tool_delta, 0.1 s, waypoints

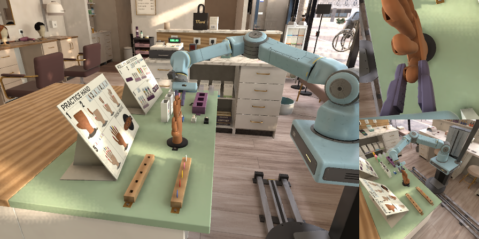R -8 346 971, -9 80 -59, -99 0 16, 16. Base. Camera 514, 0 40 92, 100 0 0

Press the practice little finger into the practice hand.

R500501499500501500510 B500500500
